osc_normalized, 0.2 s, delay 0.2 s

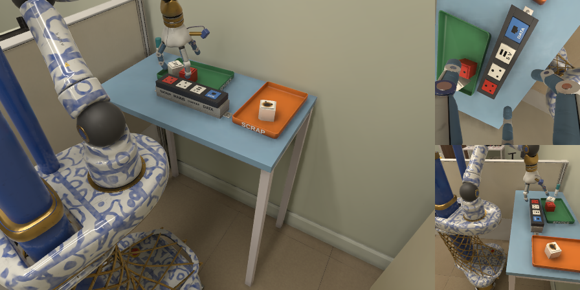R 421 102 1046, 13 5 -99, -98 -12 -14, 117, tips 0 -91 143, 47 27 146, -47 27 147. Base. Camera -185 -598 1527, 55 49 -67, 66 -75 0

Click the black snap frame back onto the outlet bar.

[-0.032, -0.011, 0.016, 0.030, -0.110, 0.001, -0.64, 0.000, 0.000, 0.000, 0.000, 0.000, 0.000, 0.000, 0.000, 0.000, 0.000, 0.000, 0.000]
